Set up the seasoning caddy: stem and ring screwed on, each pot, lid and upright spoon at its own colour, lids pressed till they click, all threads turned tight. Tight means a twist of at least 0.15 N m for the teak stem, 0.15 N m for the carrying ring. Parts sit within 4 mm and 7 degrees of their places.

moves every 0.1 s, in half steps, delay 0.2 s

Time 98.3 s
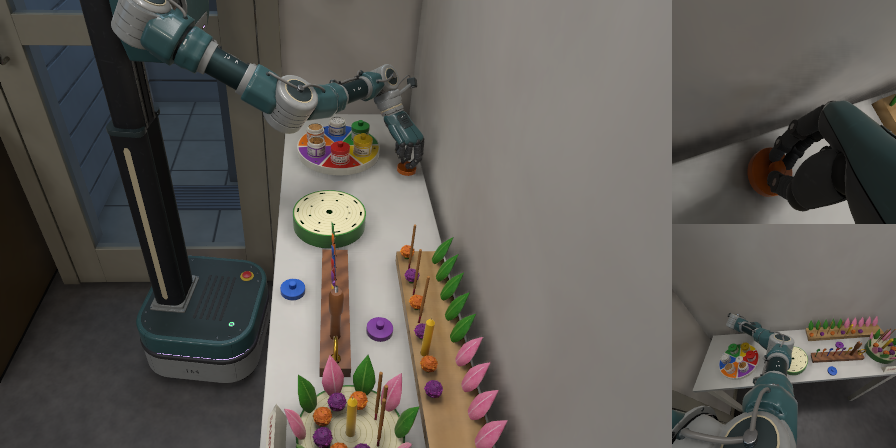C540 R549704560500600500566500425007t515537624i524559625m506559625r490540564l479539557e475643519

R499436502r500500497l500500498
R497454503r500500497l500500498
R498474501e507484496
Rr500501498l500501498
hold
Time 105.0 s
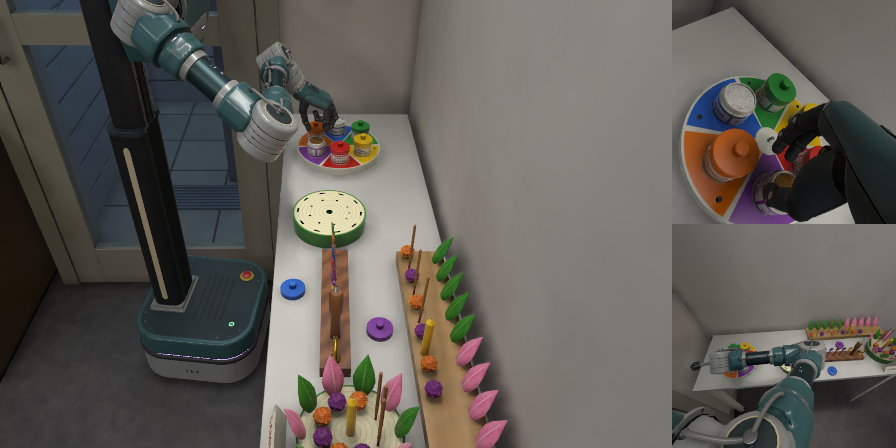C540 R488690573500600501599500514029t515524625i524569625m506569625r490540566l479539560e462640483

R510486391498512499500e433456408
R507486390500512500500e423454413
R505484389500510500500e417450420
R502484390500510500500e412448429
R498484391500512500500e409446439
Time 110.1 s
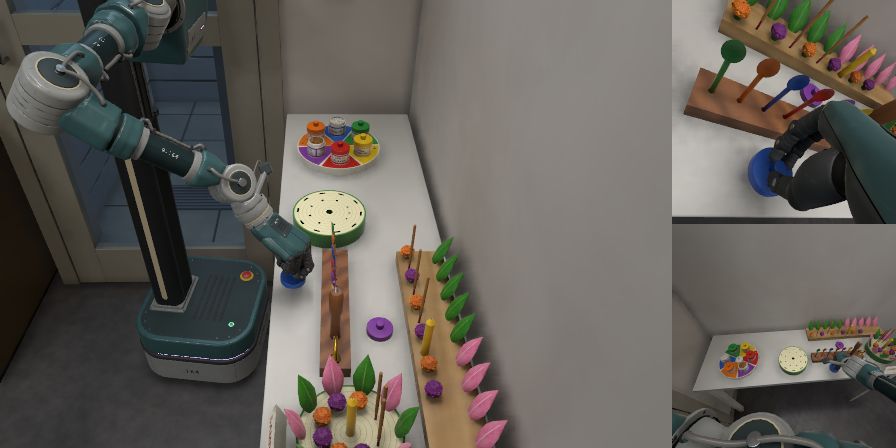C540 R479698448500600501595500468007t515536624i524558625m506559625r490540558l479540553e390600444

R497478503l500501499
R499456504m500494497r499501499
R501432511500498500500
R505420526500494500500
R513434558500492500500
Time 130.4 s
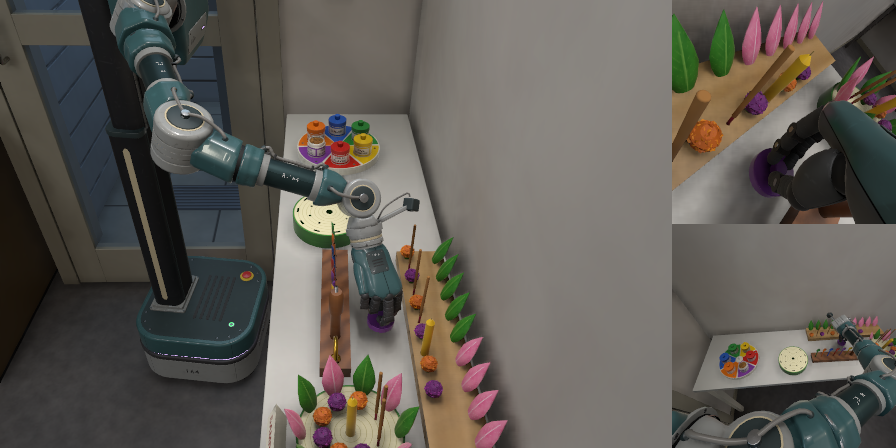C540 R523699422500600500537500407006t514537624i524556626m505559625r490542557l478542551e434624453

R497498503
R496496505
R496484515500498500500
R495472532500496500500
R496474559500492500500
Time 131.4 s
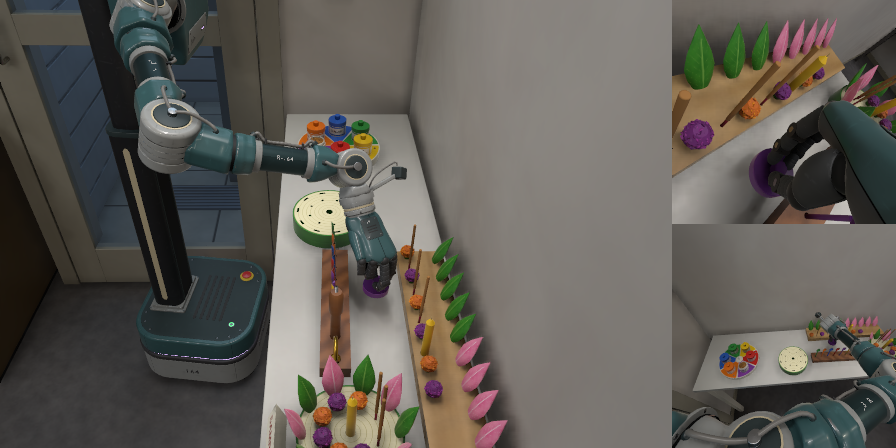C540 R521693445500600500548500412005t514537624i524555625m505559625r490542556l478542551e430622450

R490492614502482501500
R491492612500482500500
R489492611500482500500
R486492613502482501500
R483492612502482501500e529510517
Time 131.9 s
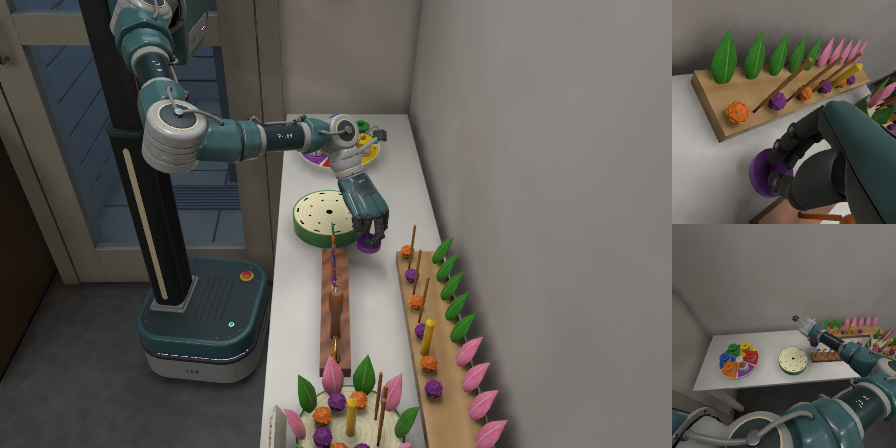C540 R518691474500600500562500422005t514537624i524555625m505559625r490542556l478542551e432624452

R481490611500482500500
R479490610500482500500
R475492609500482500500
R471492608500482500500
R469492608500482500500e539518530
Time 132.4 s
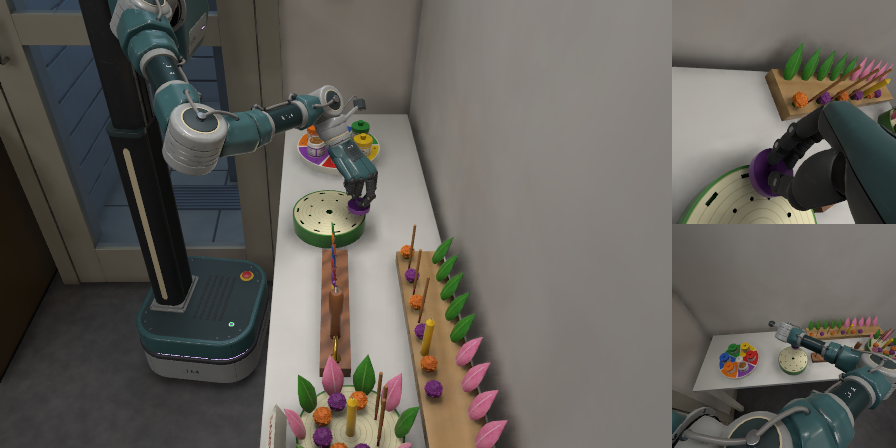C540 R513689503500600500574500433005t514537624i524555625m505559625r490542556l478542551e440628457

R465492608501482502500e543514533
R463492608499482502500
R461492605500482500500
R460492605500482500500
R458492604500482500500t503513496i498492497e545524554
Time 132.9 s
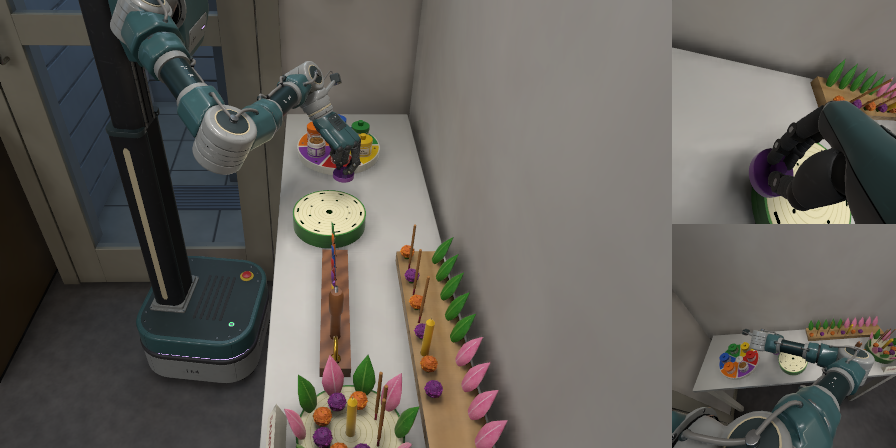C540 R503687532500600500584500446005t514537624i524555625m505559625r490542556l478542551e451634468

R457492606502482501500e546522563
R460492605502482501500e545524569
R460494603500482500500e543524575
R464496596500484500500
R468500582500486500500
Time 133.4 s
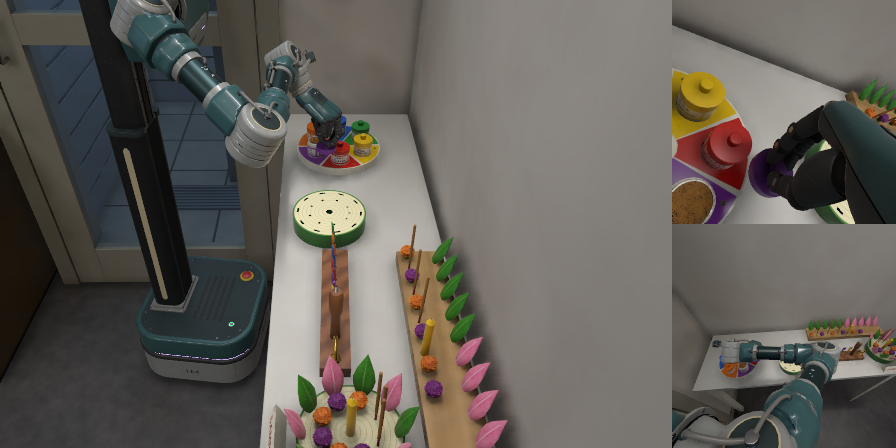C540 R492685559500600500592500461006t515536624i524555625m505559625r490542556l478542551e463641486

R478510556499490502500
R487520532
R492516514502498501500
hold
hold
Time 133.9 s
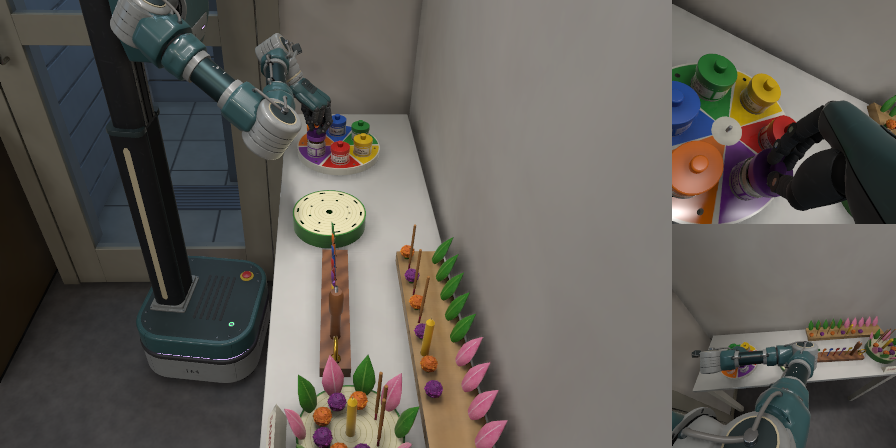C540 R487688571499600500595501468006t515536624i524555625m505558625r490542556l478542551e467646497

Rt501514496m501493497
hold
hold
R499500502498500499500
R502502501
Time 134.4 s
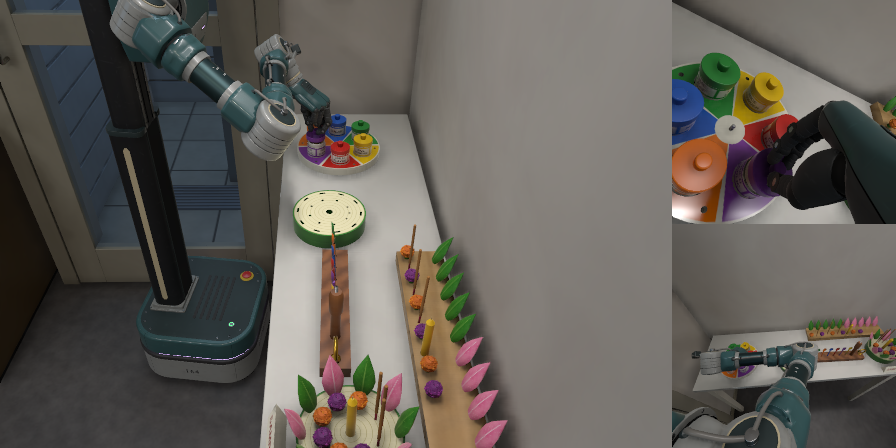C540 R487688572499600501595501468006t515536625i524555625m507559625r490542556l478542551e466646497

hold
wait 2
R497500503
R497502503
R497506503
R499510504
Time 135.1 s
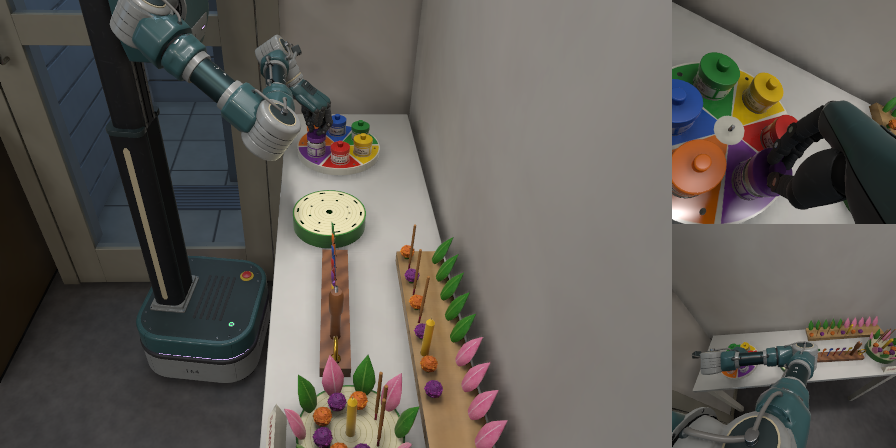C540 R487688572499600500595500468006t515536625i524555625m507559625r490542556l478542551e466646497

R499510502
R498510501
R498510501
R498510501
R499508502
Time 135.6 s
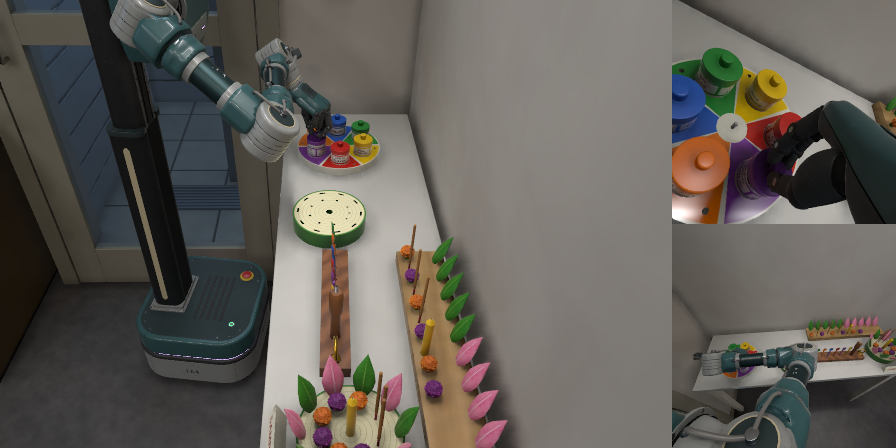C540 R487691572500600500595500468006t515536625i524555625m507559625r490542556l478542551e466647497

hold
hold
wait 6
R498508501
R498514501
R498518501
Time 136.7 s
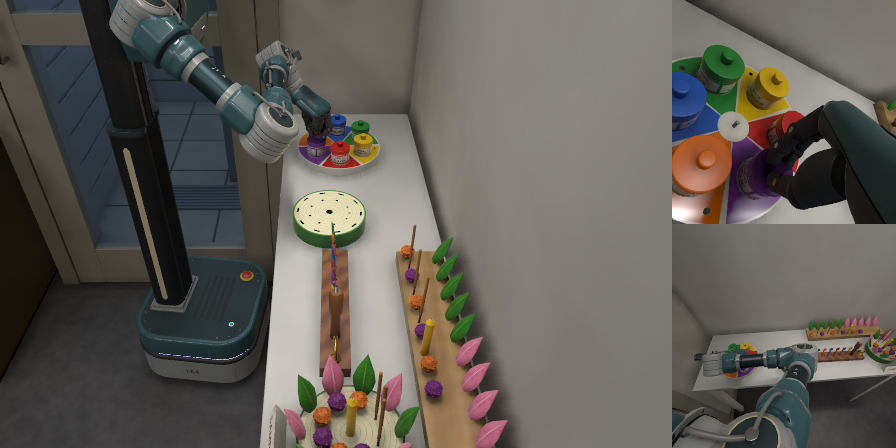C540 R487692572500600500595500468006t515536625i524555625m507559625r490542556l478542551e465648497

R498522501
R498522501t502515495i498493498m499494498
hold
hold
R498506501t501507498i499497499m500497499
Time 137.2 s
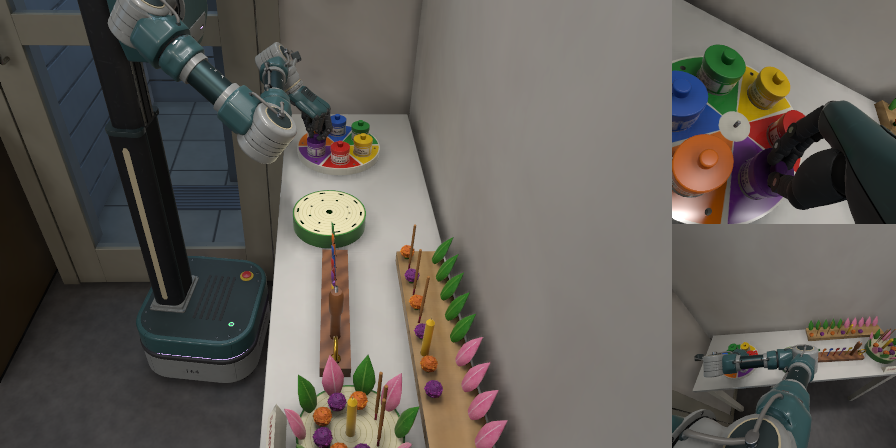C540 R487693572500600501595500468005t514536624i524555626m506559625r490542556l478542551e465648497

R498494499t501500500i500500499m501500500
R498492501t500499500i500501500m501501500
Rt500498500i500501500m500501500
Rt500498500i500502500m500502500
Rt500498500i500503500m500502500
Rt500493500i500510500m500508500r500500503l500499502
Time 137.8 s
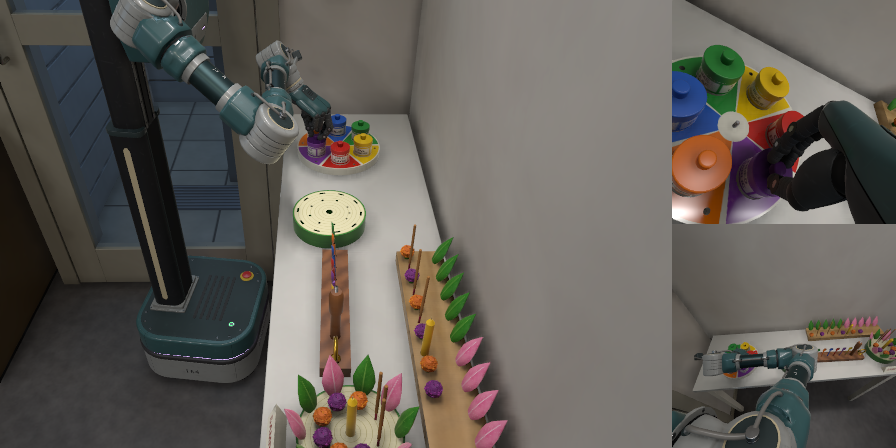C540 R487692572499600500595501468010t514533625i524557626m506561625r490542556l478542551e465648497

Rt501491500i499511500m500509500r500499504l500498505
Rm500506500r500497504l500499504
Rr500499505
Rl500500502
R499492496t500497500i500503500m500502500r500500504
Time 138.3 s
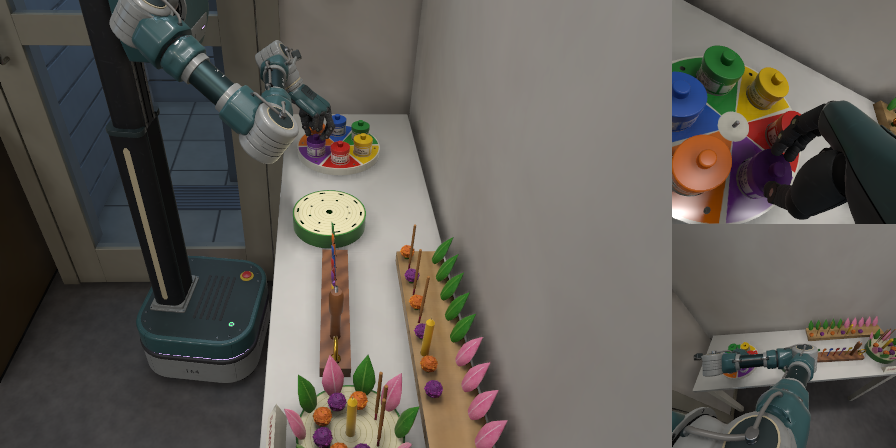C540 R487691572499600500595501468029t515525625i524568626m506570625r490540560l478540555e465648497

R501478484500498500500t500494500i500506500m500505500r500500502
R505472460500494500500m500505500r500500502l501500502
R509476432500492500500e477462421
R511482410500490500500r500500501e461450397
R513484396500486500500l500499501e441442385
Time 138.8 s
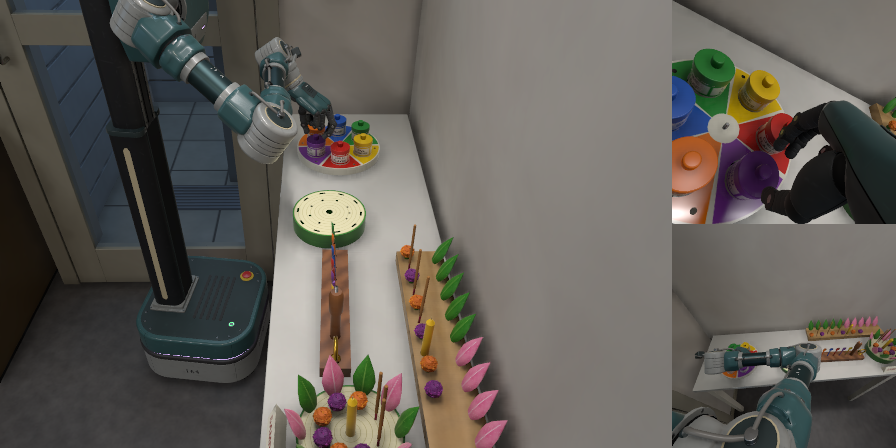C540 R488688568499600500596501470039t515520625i524574626m506574625r490540565l478540557e464645492

R514484392500484500500e425438385
R514484392500486500500e412438394
R514484392500486500500e404434406
R513484389500486500500
R513484389498486499500
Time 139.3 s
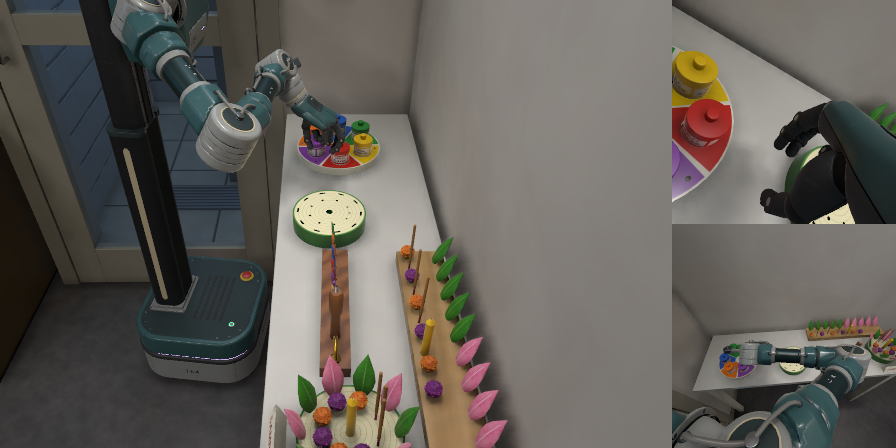C540 R492684540499600500598501482042t515518625i524575626m506575625r490540566l478539559e448631463

R511484389498486499500
R511484391500486500500
R509484388501486498500
R509484390501486498500
R507484390500486500500
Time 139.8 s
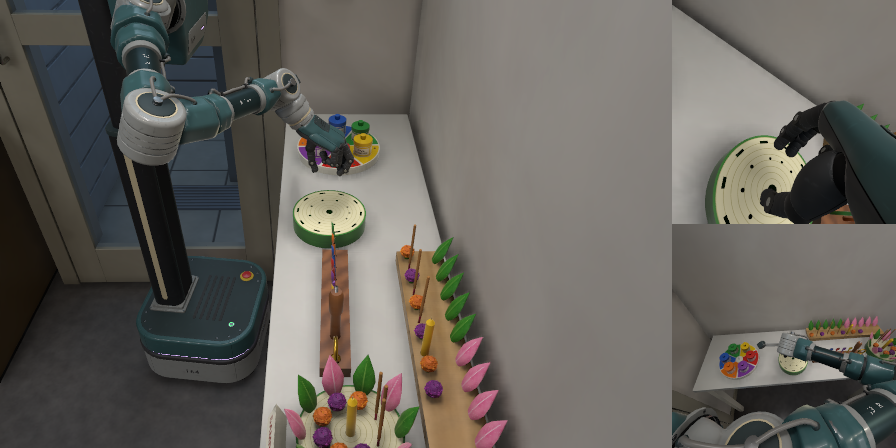C540 R497679507499600500600501496042t515518625i524575626m506575625r490540566l478539559e417612445

R507484390500486500500
R505484389500484500500
R503484388500484500500
R502484390498486499500
R500484390498486499500
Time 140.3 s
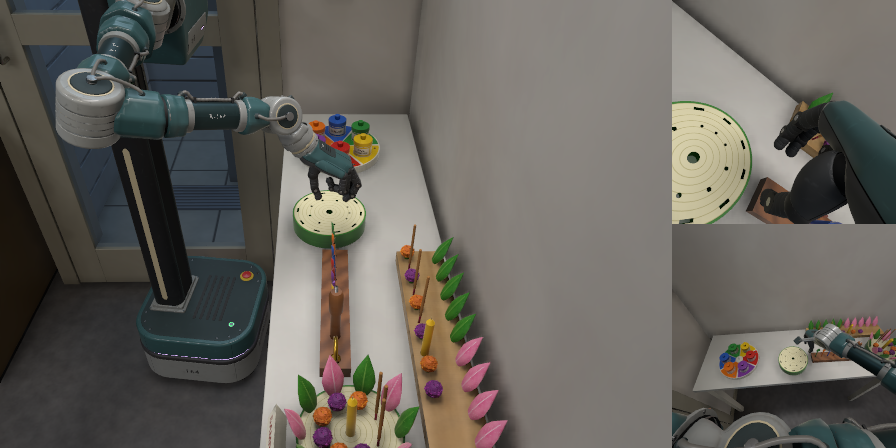C540 R499675477499600501600501510042t515518625i524575626m506575625r490540566l478539559e401604443

R500484392500484500500
R498484389500484500500
R498486391500484500500
R498484391498486499500
R498484391498486499500
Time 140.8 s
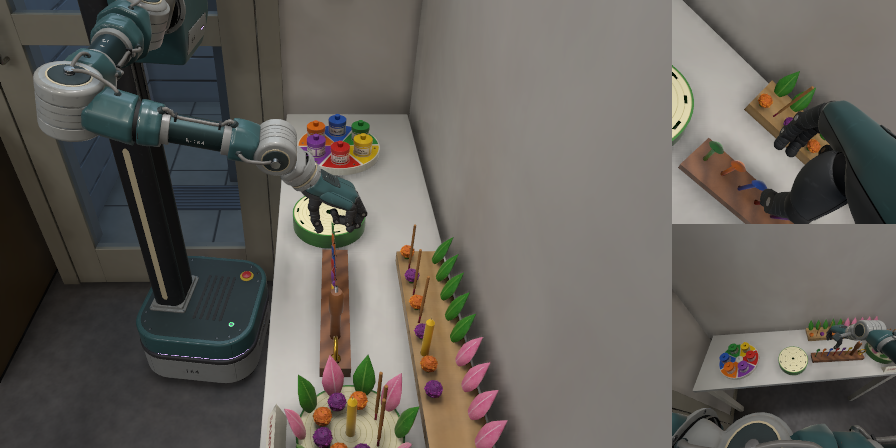C540 R500671446500600501597500523042t515518625i524575626m506575625r490540566l478539559e398603443

R498484398500486500500
R497488408500486500500e548512499
R498498427498490499500e549510502
R497510451498494499500
R496518476498496501500
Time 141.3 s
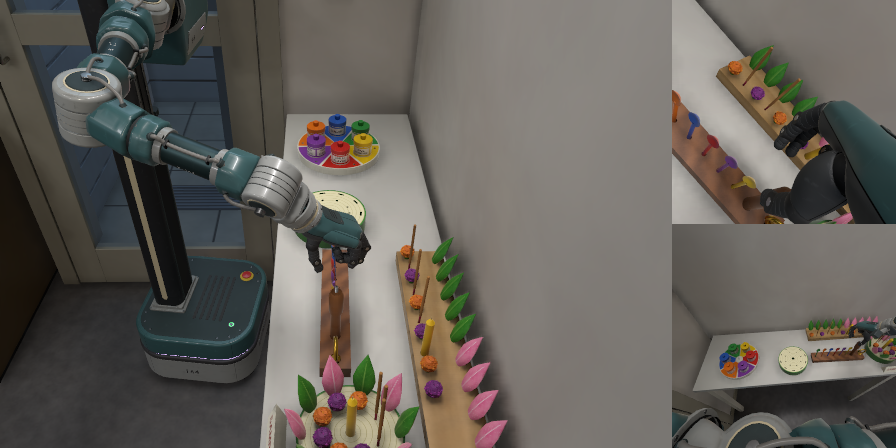C540 R501668421500600501594500534042t515518625i524575626m506575625r490540566l478539559e405605443

hold
hold
hold
hold
hold
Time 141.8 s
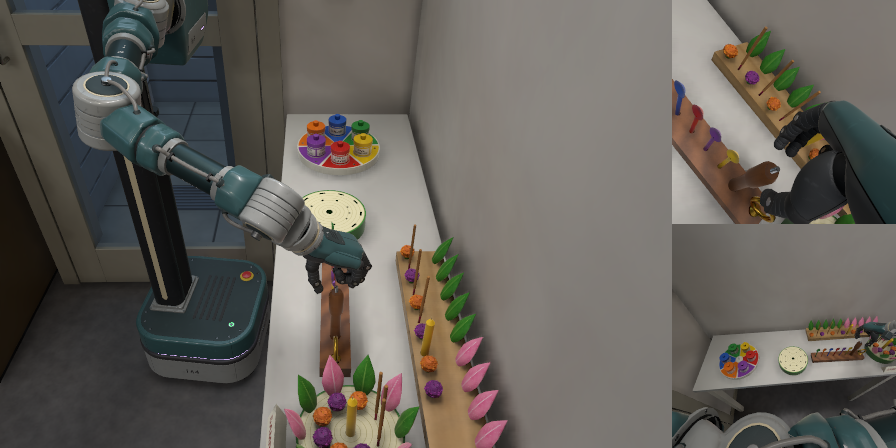C540 R501671414500600500593500537042t515518625i524575626m506575625r490540566l478539559e411607443

R497498503
hold
R497496503
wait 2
R501514502t500504500i500497500m500498500
R505530504t500506500i500494500m500495500
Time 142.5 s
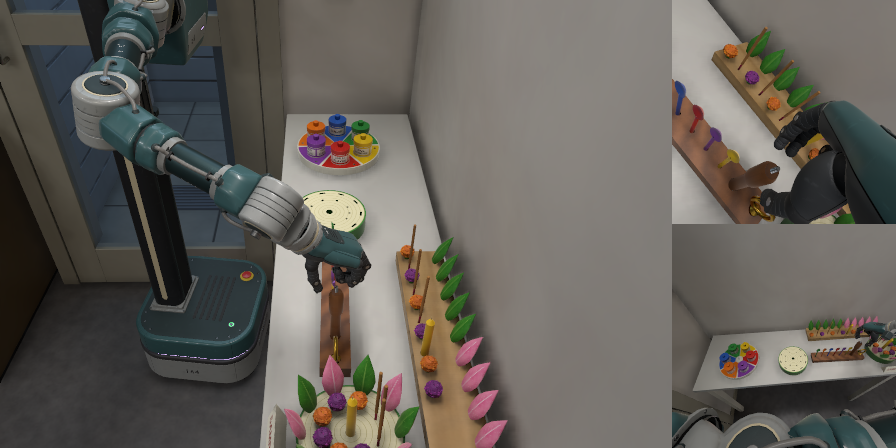C540 R501671414500600500593500537042t515518625i524575626m506575625r490540566l478539559e410607443

R505548504t500506500m500495500
R501558502t500506500i500494500m500495500
R497554503t500505500i500494500m500495500
R495540503t500505500i500494500m500495500
R497520503t500505500i500494500m500495500
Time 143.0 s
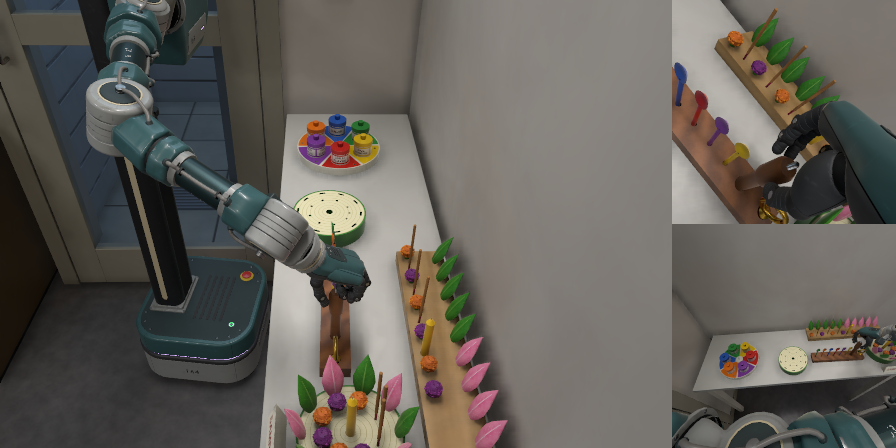C540 R502682414499600500593500537028t515526625i524568626m506569625r490540566l478539559e414610444

R499506504t500505500i500494500m500495500
Rt500504499i500497499m500498499
Rt501512496i499495498m500496498r500500498l501501498
Rt502520493i498492496m499493496r500500497
Rt502521493i498491497m499491497l501501497
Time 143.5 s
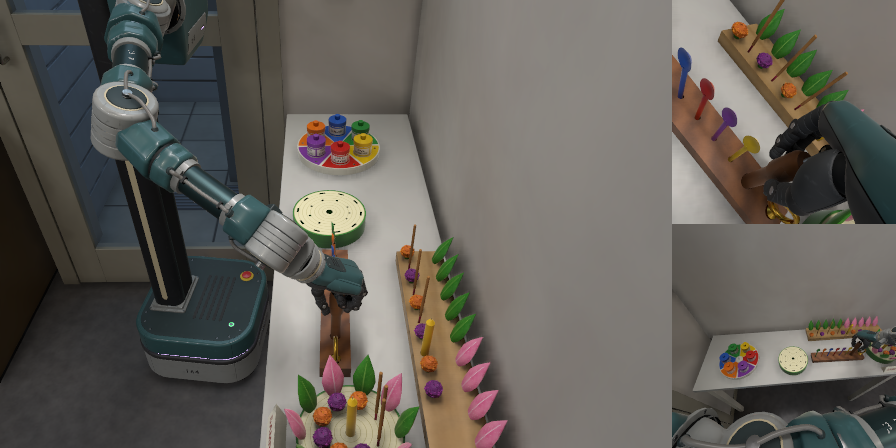C540 R502686414500600500593500537020t515528625i524562626m506565625r490540566l478539559e415612445

Ri498490496m500490496r500500497
Ri499489497r500500497l500500498
Rr500500497l500500498
Rr500500497l500500498
hold
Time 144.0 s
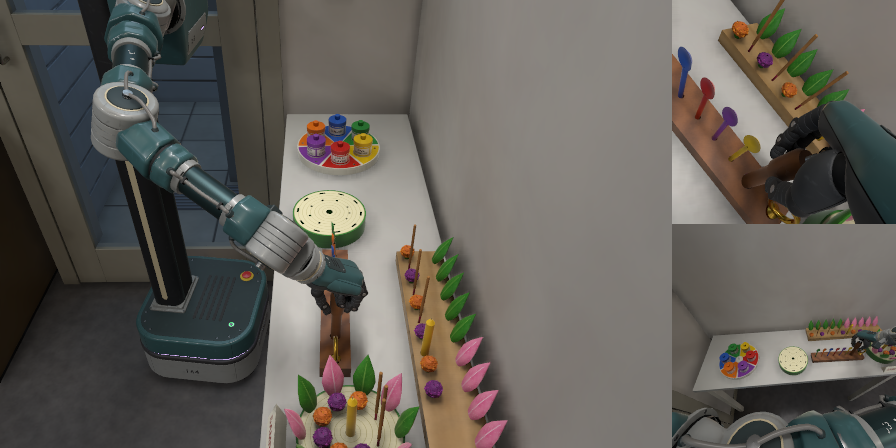C540 R502686414500600500593500537018t515530624i524562625m507564625r490540561l479540555e415612445

Rr500501497l500501498
R497496503
R497486503
R498474501r499501499l500501498
R499458502
R499448504
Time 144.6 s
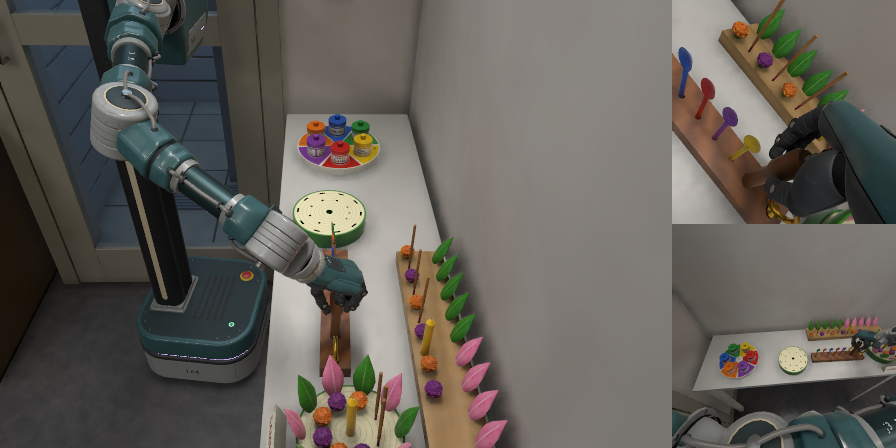C540 R502685414500600500593500537017t515530624i525561625m507564625r490541557l478541552e414611444

R498450506r500501499
R497462503
R498480501
hold
R499498504
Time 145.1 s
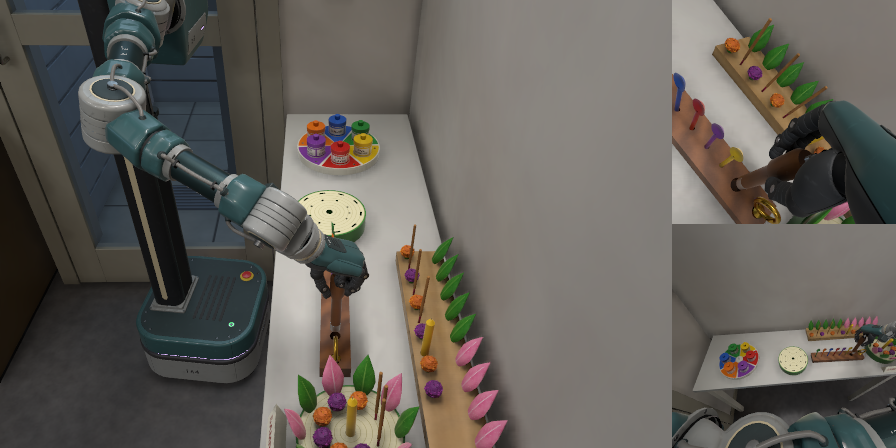C540 R502675414500600500593500537017t515530624i525561625m507564625r490542556l478542551e412608444

hold
R497494503
R497476503
R499454504
R499430504
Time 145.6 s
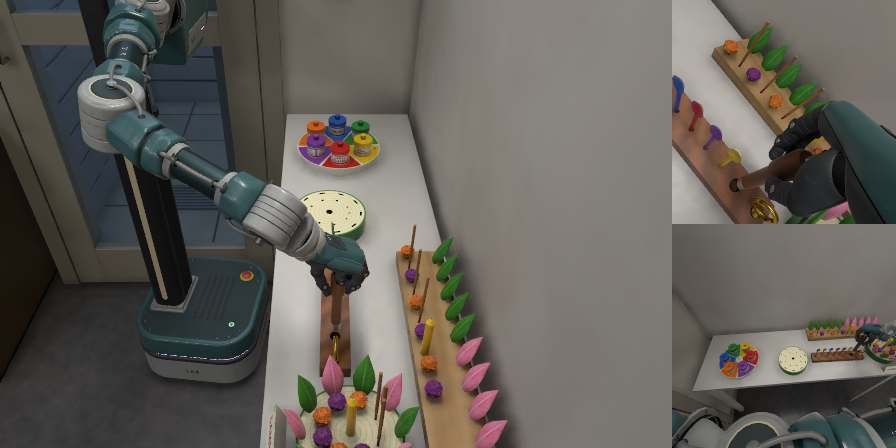C540 R502674414500600500593500537017t516530624i525560625m507565625r490543556l478542551e412608444

R497412512
R497412539
R499426570
R500452594
R502478609
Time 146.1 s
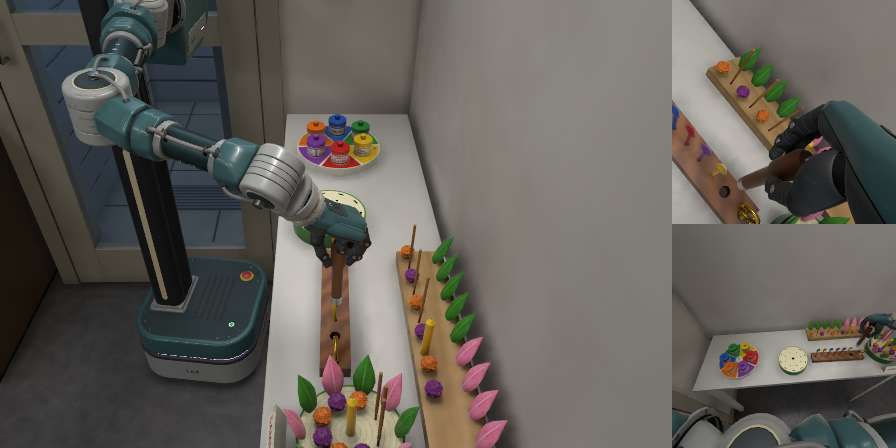C540 R502654419500600500593500537017t516530624i525560625m507565625r490543556l478542551e405603443

R502496615
R502504615
R500508615
R500510615
R500510615
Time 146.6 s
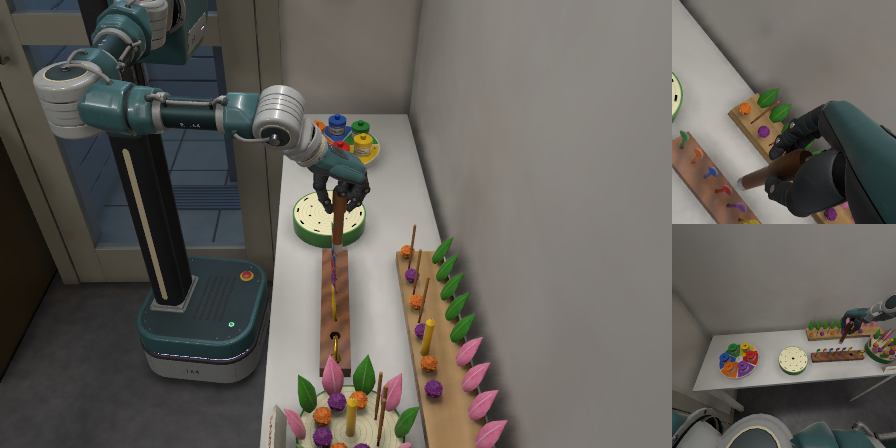C540 R502651447499600500593501537017t516530624i525560625m507565625r490543556l478542551e399602443

R502508615
R502508615
R502508615
R500508615
R500508615502500499500e546502501
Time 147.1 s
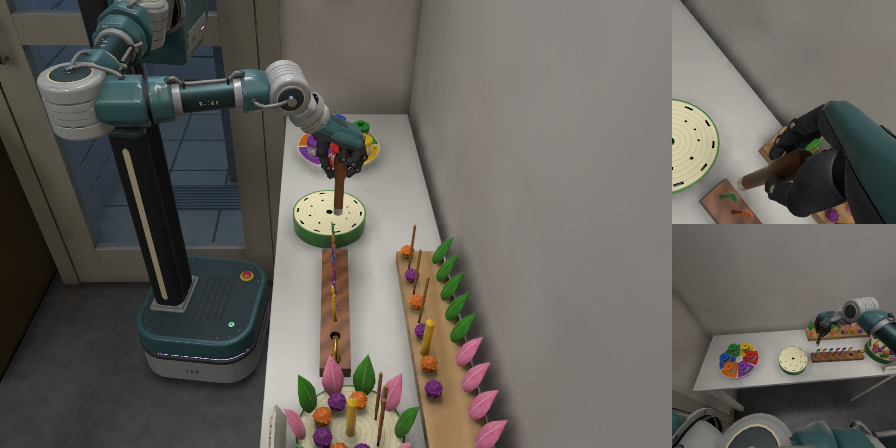C540 R502653474499600500593501537017t516530624i525560625m507565625r490543556l478542551e401603443

R502508615e553500503
R502508615
R500510615
R500510615
R500510615
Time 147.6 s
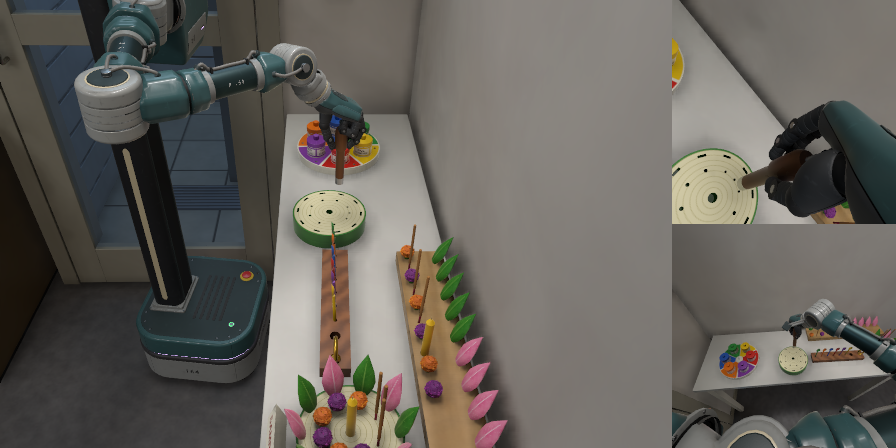C540 R502656507500600501593500537017t516530624i525560625m507565625r490543556l478542551e419606445

R500510615t503520493
R500508615e596514542
R500508615
R500508615
R500510615
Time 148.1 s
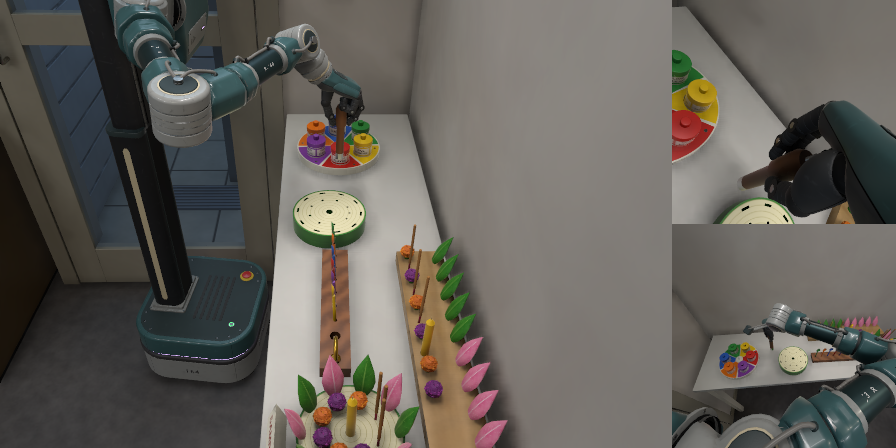C540 R503659534499600501593500537017t516530624i525560625m507565625r490543556l478542551e439610452

R500510615
R500510615e584518584
R501514613e577518595
R501520606e564522595
R500540581e540532572
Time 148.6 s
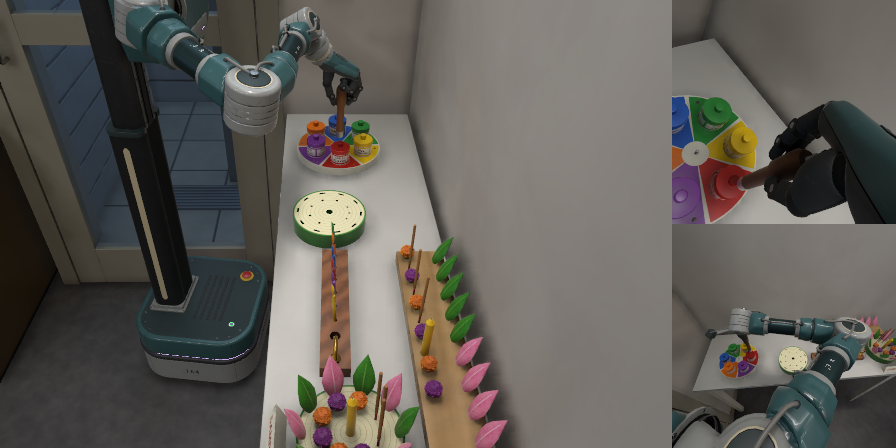C540 R503662567499600500593501537017t516531624i525560625m507565625r490543556l478542551e468617478

R498556549e516536544
R498556522e501534519
R498542508e496524507
R498524501
hold
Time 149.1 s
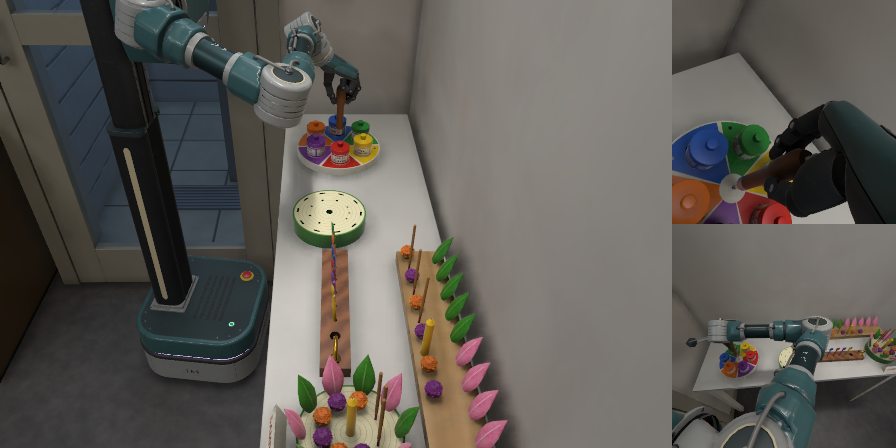C540 R503674582499600500593501537017t517531624i525560625m507565625r490543556l478542551e473625489

hold
hold
R498500501501502498500
R494502500501502496500
R492506498t501519494i497491497
R496508499
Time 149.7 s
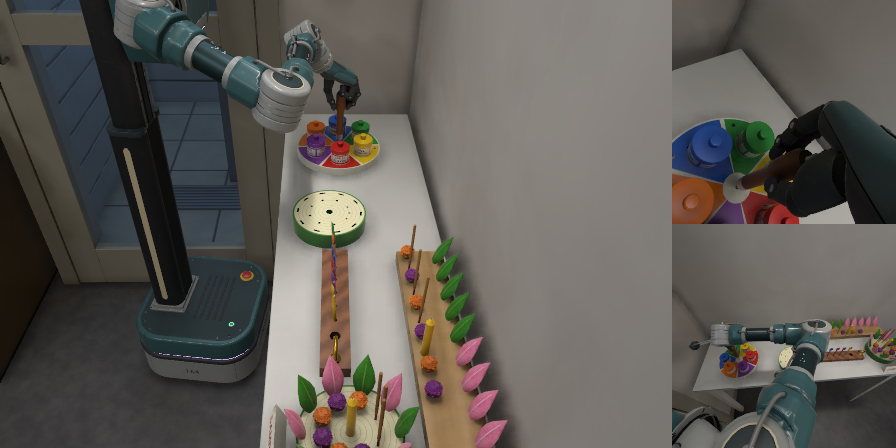C540 R503676582500600501593499536017t517531624i525560625m507565625r490543556l478542551e473626489

R498508501
R499508504
R499506504
R498504501
R498504501
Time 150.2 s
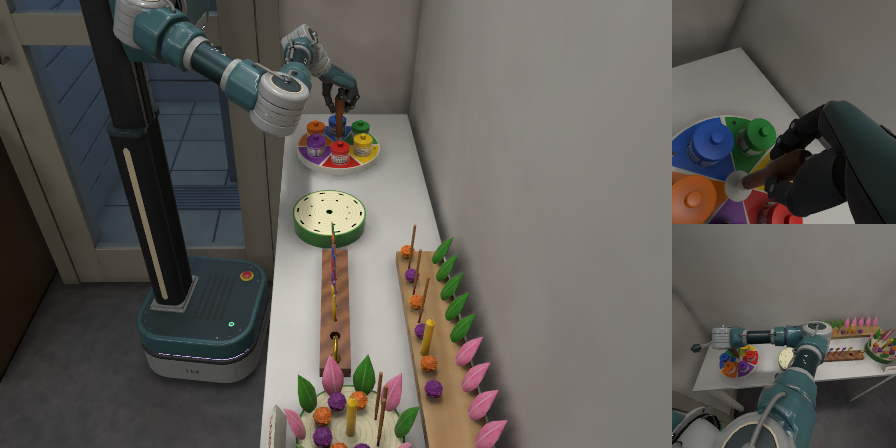C540 R502678582501600501593499536017t516530624i523561625m507564625r490543556l478542551e472627489

R498504501
R499504504
R499506504
R498506501
R498506501
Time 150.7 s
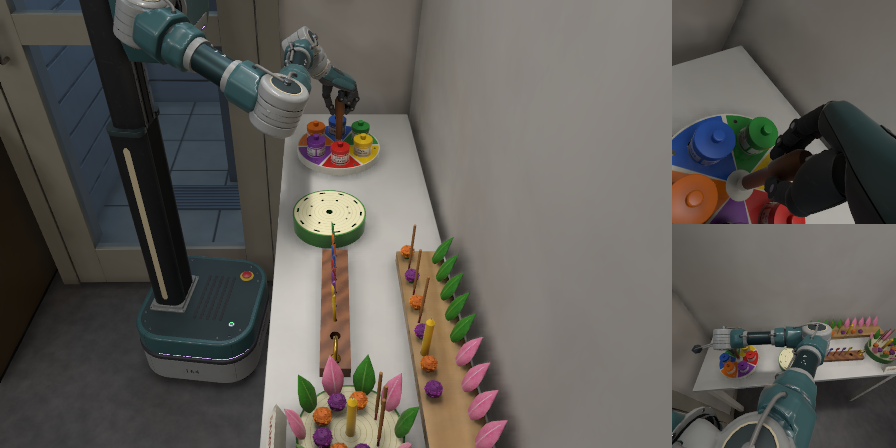C540 R502679582501600501593499536017t516530624i523561625m507564625r490543556l478542551e472628489

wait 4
Rt500519493
hold
hold
Rt500518495
R500498500t500509498i499496499m500496499
R500496500t500499500i500501500m500500501
Rm500501500
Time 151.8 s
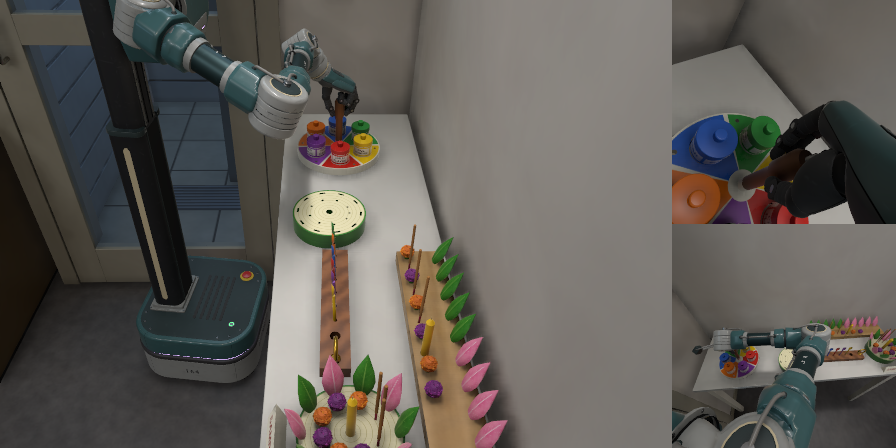C540 R502681582501600501593499536018t516530624i523561626m507564625r490543556l478542551e472629489

Rt500499500i500502500m500502500
Rt500499500i500502500m500502499
Rt499497500i500503500m500503500
Rt499491500i500511500m500509500r500498503l500499501
R497498503t499490499i500511499r500498506l501498505
R497486503t499494500r500498506l500498504
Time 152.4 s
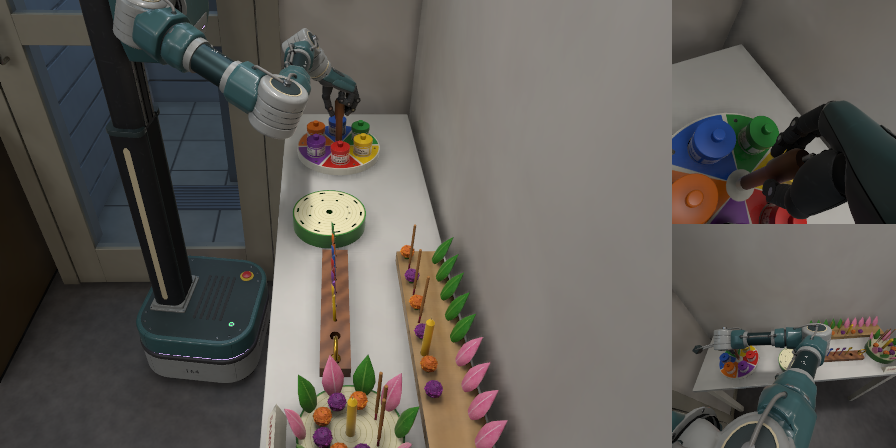C540 R502680582501600501593499536026t516526625i524566626m507568625r490542556l478542551e472628488

R497470503i500503500r500500503l501498504
R497452503r500500502l500499504
R497440503r500500502l501500504
R499438504r500500502
R498446501r500500502e509466498
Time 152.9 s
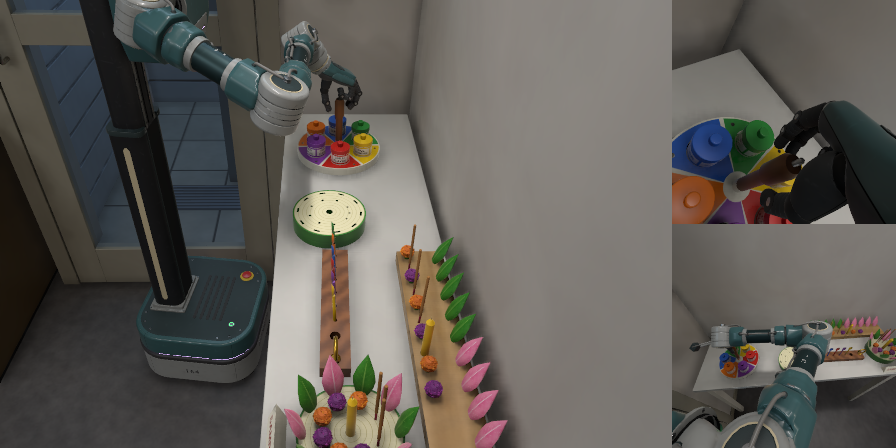C540 R502673582501600501593499536042t515518625i524576626m507576625r490540563l478539557e473624488

R498468501r500500502l500500501
hold
hold
hold
hold
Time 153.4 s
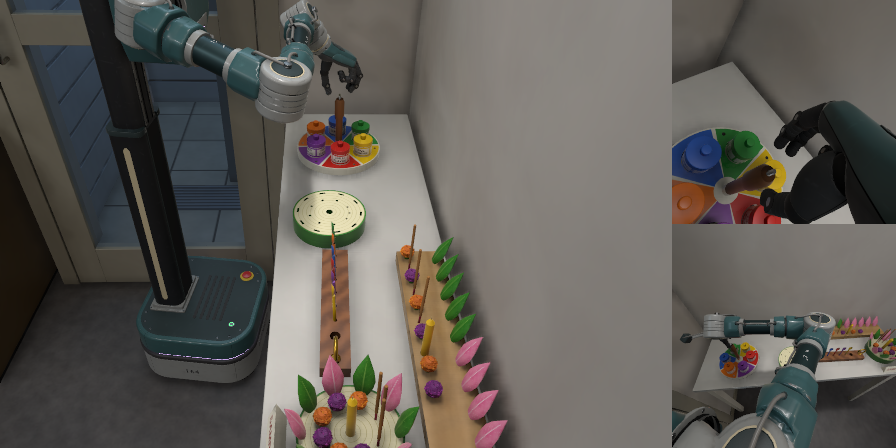C540 R502664582501600501593499536042t515518625i524576626m507576625r490540566l478539560e474620488

hold
hold
R499502502
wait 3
R497498503e496518501
Re488554507
Re480580513
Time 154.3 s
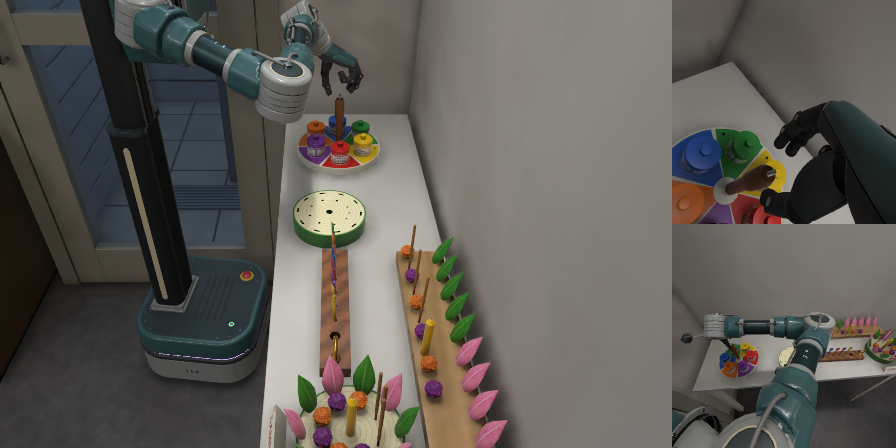C540 R502664582501600501593499536042t515518625i524576626m507576625r490540566l478539560e474620488

Re474586518
Re471584523
Re469582529
Re467580534
R498502501e464578540
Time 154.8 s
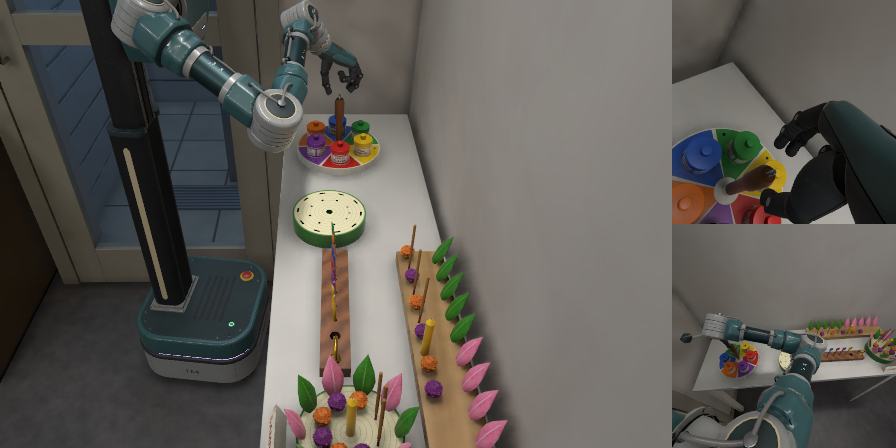C540 R502664582501600501593499536042t515518625i524576626m507576625r490540566l478539560e469638492

R498502501498500499500e462574545
Re462568552
Re461564555
Re465550548
hold
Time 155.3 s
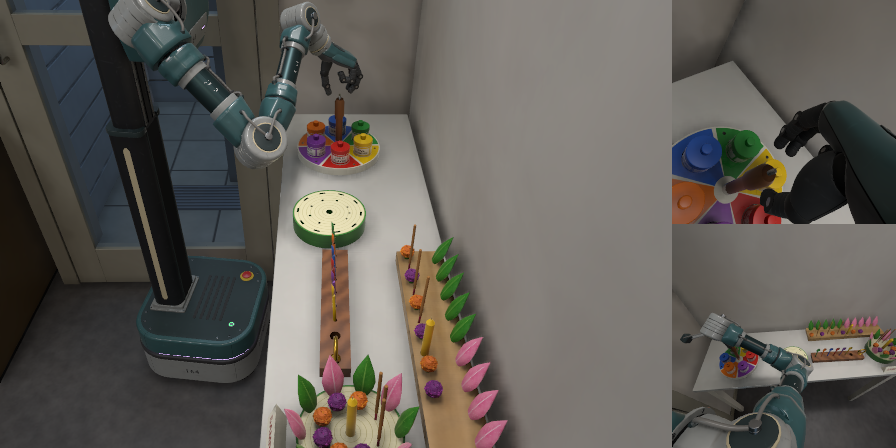C540 R502664582501600501593499536042t515518625i524576626m507576625r490540566l478539560e459658503

hold
R501500498t500501500i500499500m500499500
R501502484t500505500i500494500m500495500
R504502464500504500500
R507504438500506500500t500505500i500494500m500495500
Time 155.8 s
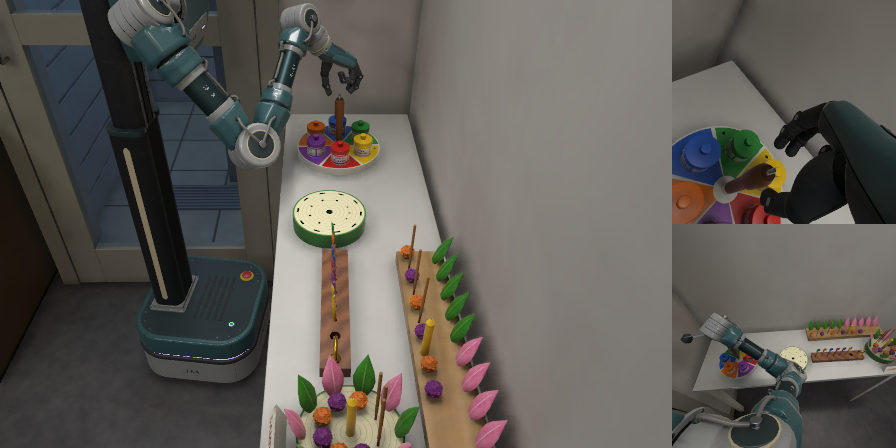C540 R503664580501600501593499536039t515520625i524574626m507574625r490540566l478539560e454665508

R510506420500506500500t500503499i500498499m499498499
R512508408500508500500t500510498i499495499m499495499r500500498l501500498
R514506402500510500500t500501500i500499500m500499500r500500501l501500500
R512508399498510499500t500507499i500496500m500497500r500500499l500500499
R510508399498508499500t500497501i500502501m500501501r500500501l500500501
